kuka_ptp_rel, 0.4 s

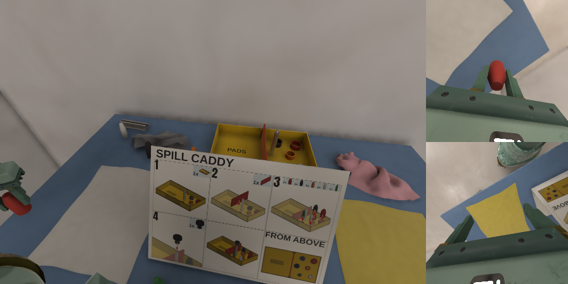R joints 95 78 -79 140 -123 119 -158, 305 -300 231, 0 0 -100, 0 100 0, 110. L joints 93 124 -105 105 111 -87 57, 155 634 101, -1 2 -100, -77 64 2, 35. Torso joints 367. Base. Head 26 41. Camera 131 37 562, 68 33 -66, 43 -90 0

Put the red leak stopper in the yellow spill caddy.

R: PTP_REL {A1 0.59, A2 0.04, A3 0.35, A4 0.08, A5 0.33, A6 0.63, A7 -0.24}
L: PTP_REL {A1 -4.01, A2 -5.80, A3 10.76, A4 0.61, A5 6.45, A6 -7.71, A7 6.76}
L: GRIP(27.9)
SET_torso({t1 -3.3})
